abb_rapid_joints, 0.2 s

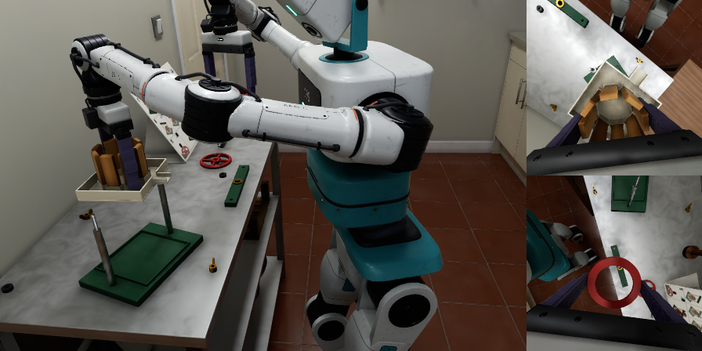R joints 126 64 -85 123 126 -111 17, 295 -265 302, 0 0 -100, 77 -64 0, 115. L joints 104 1 -86 49 98 -102 -102, 556 17 237, 0 0 -100, -48 88 0, 105. Torso joints 386. Base. Camera 343 866 641, -9 -88 -46, -99 14 -7
T_ROB_R: MoveAbsJ [126.2,64.2,-84.9,123.3,126.0,-111.2,16.9], vmax, fine, tool0;
T_ROB_R: g_MoveTo 115.3;
T_ROB_L: MoveAbsJ [104.3,1.1,-86.1,49.3,98.3,-102.4,-101.7], vmax, fine, tool0;
T_ROB_L: g_MoveTo 104.8;
Set_torso [386.1];
Set_base [0.0,0.0,0.0];

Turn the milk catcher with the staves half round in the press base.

T_ROB_R: MoveAbsJ [126.2,64.2,-84.9,123.4,126.0,-111.2,16.9], vmax, fine, tool0;
T_ROB_R: g_MoveTo 105.0;
T_ROB_L: MoveAbsJ [100.9,3.0,-87.5,53.7,97.0,-98.9,-111.2], vmax, fine, tool0;
T_ROB_L: g_MoveTo 93.5;
